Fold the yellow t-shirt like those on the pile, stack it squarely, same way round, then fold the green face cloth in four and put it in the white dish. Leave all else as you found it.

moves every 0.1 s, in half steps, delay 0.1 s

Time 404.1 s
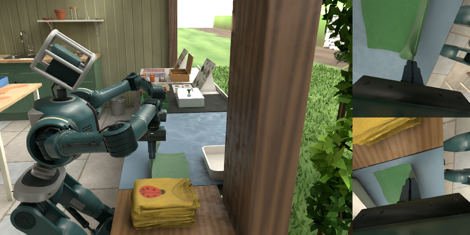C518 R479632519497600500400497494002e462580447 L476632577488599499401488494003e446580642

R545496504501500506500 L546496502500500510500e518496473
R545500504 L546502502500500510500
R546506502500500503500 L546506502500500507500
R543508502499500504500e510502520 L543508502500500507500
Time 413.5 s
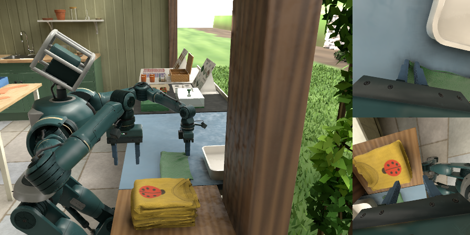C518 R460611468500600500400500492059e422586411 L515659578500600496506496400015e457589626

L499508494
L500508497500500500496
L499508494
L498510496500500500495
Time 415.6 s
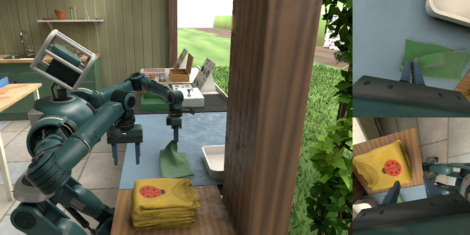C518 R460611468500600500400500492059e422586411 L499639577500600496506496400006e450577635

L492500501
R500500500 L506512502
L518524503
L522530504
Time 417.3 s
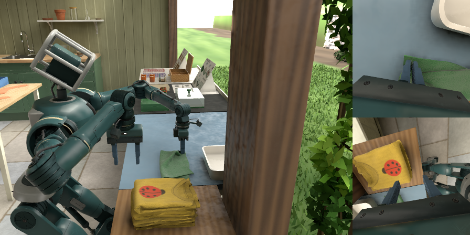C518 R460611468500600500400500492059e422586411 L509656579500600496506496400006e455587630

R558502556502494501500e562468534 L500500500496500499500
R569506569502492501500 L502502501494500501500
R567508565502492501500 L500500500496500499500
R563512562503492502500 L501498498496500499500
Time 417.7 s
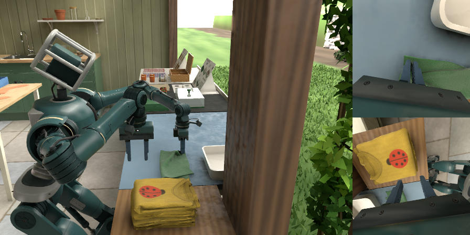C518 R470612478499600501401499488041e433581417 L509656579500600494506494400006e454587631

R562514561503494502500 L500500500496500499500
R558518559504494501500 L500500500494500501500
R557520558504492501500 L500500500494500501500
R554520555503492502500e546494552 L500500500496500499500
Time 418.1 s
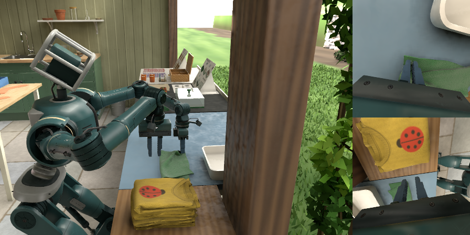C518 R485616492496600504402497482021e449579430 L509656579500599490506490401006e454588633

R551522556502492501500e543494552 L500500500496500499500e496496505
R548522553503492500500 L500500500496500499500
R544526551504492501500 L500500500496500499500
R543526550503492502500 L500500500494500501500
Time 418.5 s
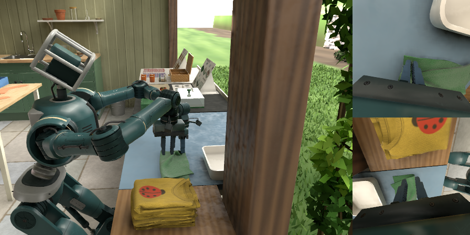C518 R496621504494600505403496476021e458579441 L509656579501599487506487401006e453588634

R540526547502492501500 L500500500494500501500
R536528545502494501500 L500500500496500499500
R535534544502494501500 L498500499496500499500
R533540542500492503500 L500500500496500499500
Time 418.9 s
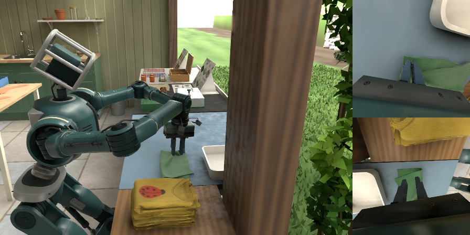C518 R504627514492599506405494471021e465582453 L509656579501599483506483402006e452589636

R530544540500492503500 L500500500496500499500
R528548539500494503500 L500500500496500499500
R527552538500494503500 L500498500494500501500
R525556536500492503500
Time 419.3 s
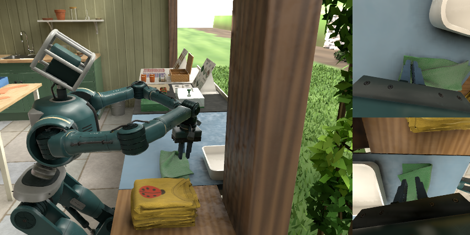C518 R510635522489599506406492466021e468586461 L509656579501598480506480402006e451589637

R524560535500492503500 L502500501496500499500
R520562533500494503500 L500500500496500499500
R517560530499494502500 L500500500496500499500
R510538517
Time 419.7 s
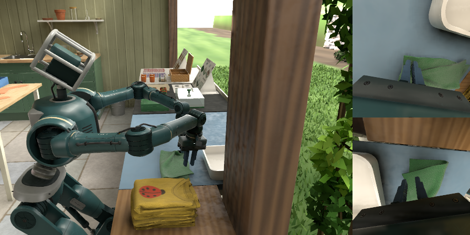C518 R515648529486599505409489461021e472593472 L509656579501597477506477403006e451590638

R504512505500498500500
hold
hold
R502506501500500497500
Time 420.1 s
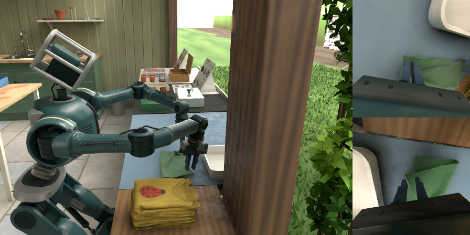C518 R516653532485599504410488459021e472595475 L509656579502597476506476403006e451590638

R503512500501500496500
R503516500501502496500
R501516498502502494500
R502516501500500493500
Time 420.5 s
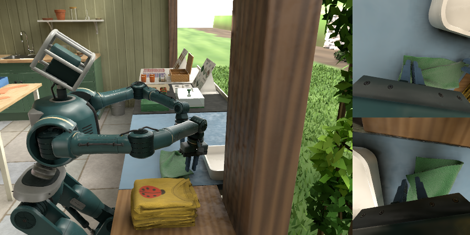C518 R517655532487599505409490459021e472596475 L509656579502597476506476403006e451591638

R502516501
R502510501500500497500
R500504500501500498495
R498502499
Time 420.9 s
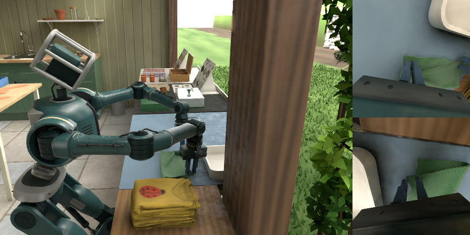C518 R517658532491600505409494459022e472597473 L509656579502597476506476403006e451590638

R497504498500500500494
hold
R497502498500500500497
R495504496
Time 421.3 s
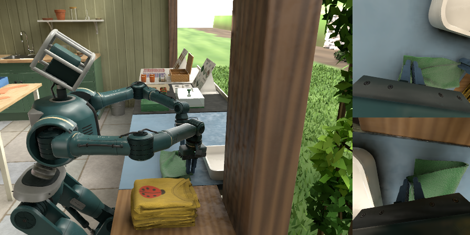C518 R516658532491600505409494459013e472597472 L509656579502597476506476403006e451590638

R495504496500500500497
R495504496
R497504498
R497504498
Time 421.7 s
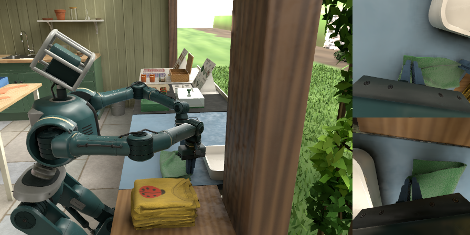C518 R516658531492600505409495459006e472597471 L509656579502597476506476403006e451590638

hold
hold
hold
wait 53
R493486492497506500500 L496486499502500501500
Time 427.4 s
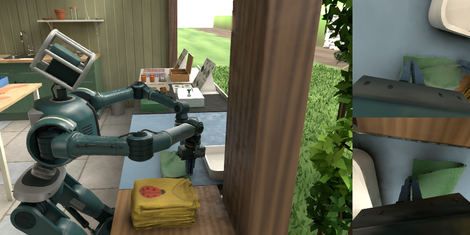C518 R515658531492600505409495459006e472597471 L509656579502597476506476403006e451590638

R488470486497510500500 L490470500
R484460481497512500495 L487464500504500501500
R483458482497512500500e492466477 L486466499506500499500
R482460484497512500500e491470476 L484468498506502499500
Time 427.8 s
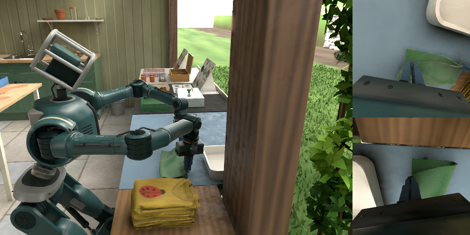C518 R513651528492600504406494466003e471594467 L507650579501598478506478403006e450588639

R480466487498510499500 L483470500504502501500
R487480490498506499500 L490482500
L497494500
R500500500
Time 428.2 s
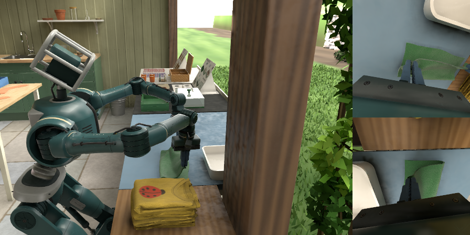C518 R509645526493600503404495472002e469589463 L504645578501598480505480402006e449585640

hold
hold
hold
R486486495500506500500 L487486500503500500500e492480504
R470470487497510500500 L473472500504500501500e487472508
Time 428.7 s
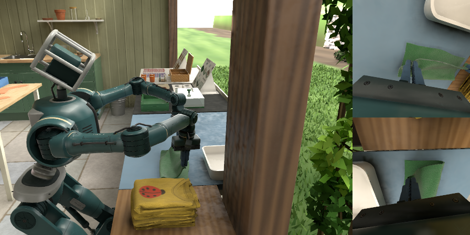C518 R509645526493600503404494472002e469589463 L504645579501598480505480402006e449585640

R459462482497512500500 L461462498506500499500
R453466482497512500500 L456464499507500500500
R450466483497512500500 L454464498
R449468482496512499500 L453466500504500501500
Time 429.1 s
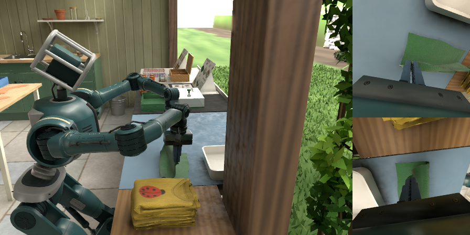C518 R499637522494600502402494482002e466584455 L494636578501599485505485401006e444578643

R454472485496512499500 L457470500506500502500
R460476487497512500500 L463474500506500502500
R470484490497512500500 L473482500504500501500
R480490493497512500500 L482490501504500501500
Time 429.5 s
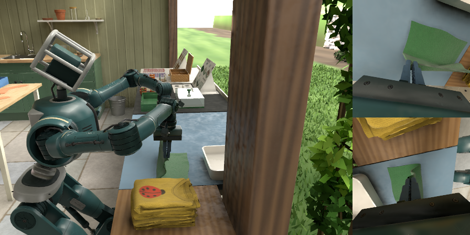C518 R491632519495600501401495490002e464581451 L487630578501599488505488401007e442575644

L490496500504500501500
R498498499500502500500
hold
hold
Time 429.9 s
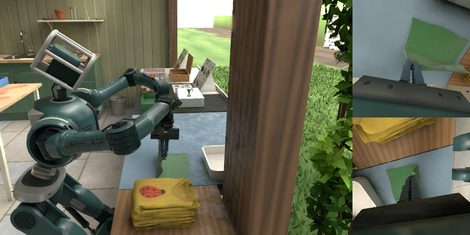C518 R489630519495600500400495494002e463580449 L485630578501599490505490401007e441574644

hold
R510506497499502502500 L514504501
R518512499499504504500 L530508500500502500500
R523516500499506504500 L537512500500504500500
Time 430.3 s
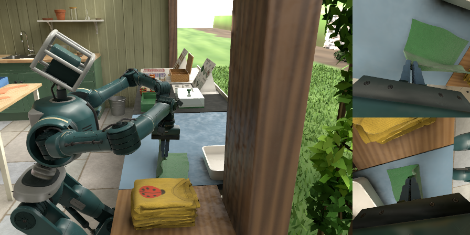C518 R491632519493600500400493495002e463581450 L488630578500599490505490401007e443574643

R523518500499504504500 L536514502500506500500
R524518498500504503500 L534514501e516502482
R526520499500504503500 L534516501501504498500
R526522499499504504500 L536520499501504498500
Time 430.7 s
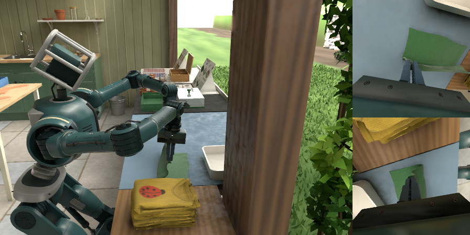C518 R496636518491600500400491498002e465583453 L496634578500599490501490401007e446576640

R526524499499504504500 L536524499
R526526499499502504500 L536526499500502500500
R526528499499502504500 L533528500
R526530499500502503500 L531532498500502500500
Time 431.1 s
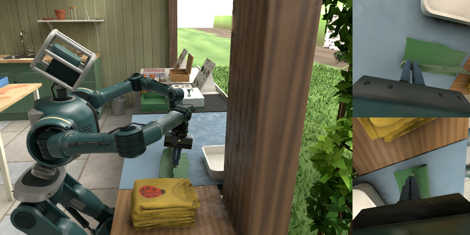C518 R501641518487599500401487500002e466586455 L502638578500599490500490401007e449578637

R526530499500502503500 L530532500
R523530500 L527532500
R520530500 L524534501
R518530499 L520536500501500498490
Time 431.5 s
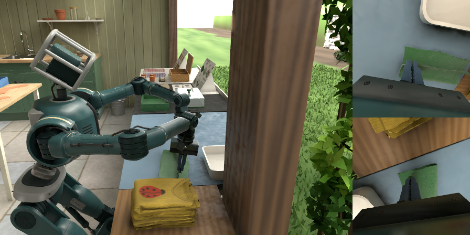C518 R506647518485599500401485501002e468589458 L509646577499599490499490401004e453583633

R517532498 L518536499
R516532499 L517536500e511516486
R513530500 L514536501e507510488
R508518499e501502506 L509522502e506508492
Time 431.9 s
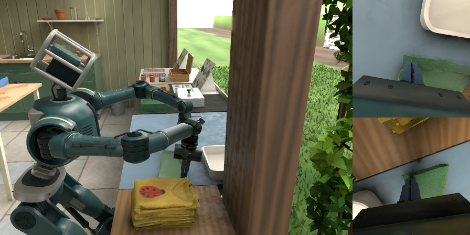C518 R510655518485599500401485501002e469594461 L513655577500599490499490401004e455588629

hold
L500500500
hold
R500500500500500500510 L499502502500502500510
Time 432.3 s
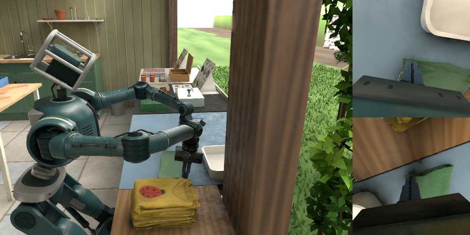C518 R510656518485599500401485501002e469593461 L513655577500599490499490401004e456588629

hold
L500500500
R500500500500500500497
hold
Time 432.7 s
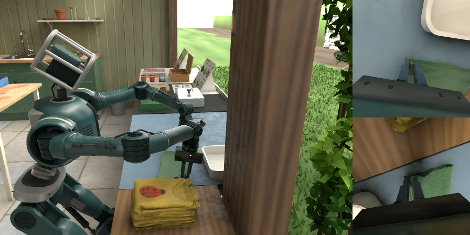C518 R510656518485599500401485501011e469593461 L513656577500599490498490401014e455588629

hold
R500500500500500500503
hold
R502500501500500500511 L500500500500500500508
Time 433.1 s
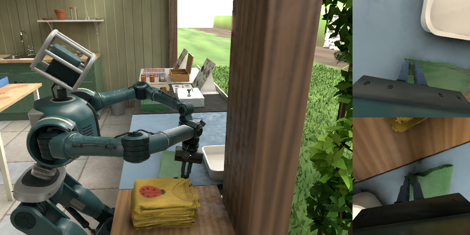C518 R510656518485599500401485501012e469593461 L513656577500599490498490401014e455588629

R504498501 L500498500
R507496500500500500505 L500498500500500500504
R506494502 L500496500
R504492501500500500510 L500494500500498500506
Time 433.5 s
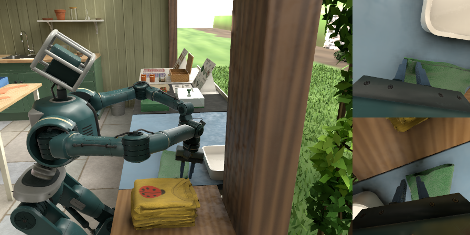C518 R511655518485599500401485501026e470593462 L513655577500599490498490401024e455588629

R503482500 L497484500
R501472498 L497474500
R500464497 L496466502
R498458496500500500524 L494464505502502501506
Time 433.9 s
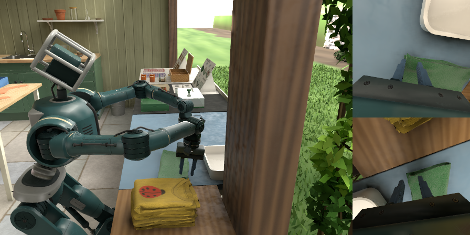C518 R512649518485599500401485501036e469591462 L513650577500599490499490401030e455586630

R496454495500498497500 L490466507
R494456495500496493500 L487472508
R488456493500494490500 L481476508500502500500
R482454491500494490500 L477478510
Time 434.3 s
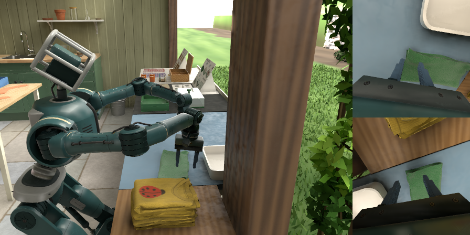C518 R511641517489599500401489499060e468587460 L510644579500600491498491400036e453583631

R477452490500494490500 L472478514e483480522
R473450490500494490500 L468482516502502501500
R468448489500494490500 L465484516
R468450489500494493500 L465488516500502500500
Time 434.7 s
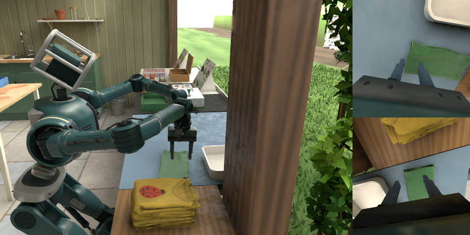C518 R504629515498600500400498494060e464580452 L503640582499600491496491400036e449579638

R480470493501496496500 L477492510
R492490497
L500500500
hold
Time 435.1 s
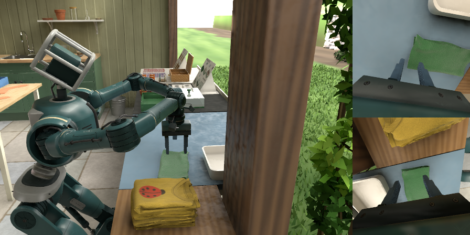C518 R502625514500600500400501492060e462578450 L500638584500600491496491401036e446579641

R498500499 L500504500
R488492483 L498520499
R476482465 L498538496
R471476456 L498546496
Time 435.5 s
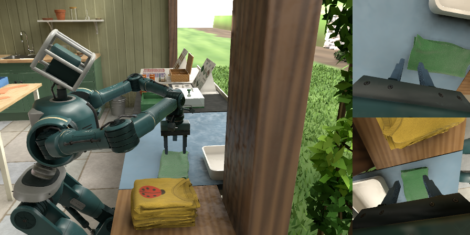C518 R499623510500600500400500492060e460578446 L500643583499600491496491401036e447581641

R470476457 L498548496
R471478458 L498548496
R472482461 L498546496e505514496
R472482461e471494466 L496546495e505512496
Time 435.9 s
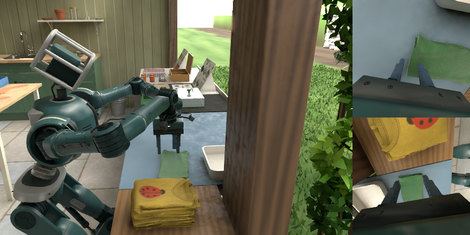C518 R493618501501600500400501492060e454577437 L499653582499600491496491400036e448585640

R470484463e469494464 L498542496
R472486464 L498528499
R472490467 L500510500500500500496
R472492467 L498504499
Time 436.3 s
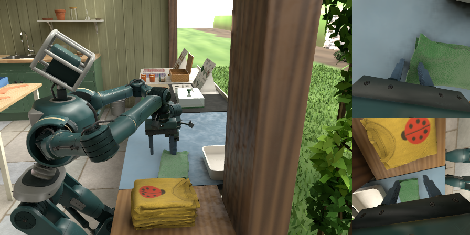C518 R487615494501600500400501492060e450576432 L499658582500600491496491401036e449587640

R473494470 L500504497497500500495
R473494470 L500504497494500501500
R474494471 L500504497494500501496
R474494471 L500504497
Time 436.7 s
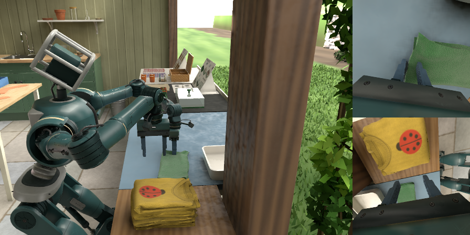C518 R481614487501600500400501492060e444578426 L499658581499599488496488401024e449588641

R474494471 L500504497497500500495
R473496472 L499504494494500501500
R473496472 L500504497494500501496
R475496474 L500504497494500501500
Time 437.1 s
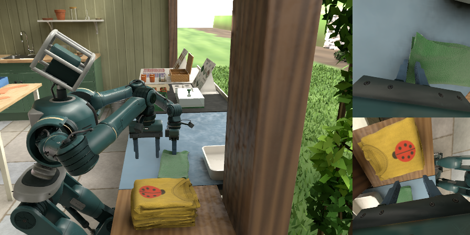C518 R475613481500600500400500492060e438579421 L499658580499599484496484401016e448589641

R475496474 L500504497496500502495
R475496476 L499504494496500502500
R475498476 L499504494497500500496
R475498476 L498504496496500499500
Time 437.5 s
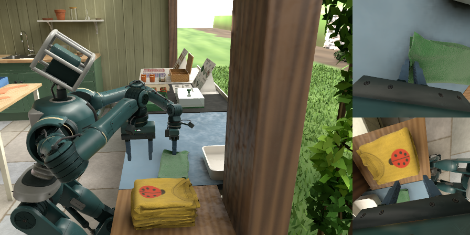C518 R470612476500600500400500492060e432582416 L499658579499598481496481402009e448590642

R475498476 L500506497494500501500
R476498479 L500506497
R474498481
R476498482
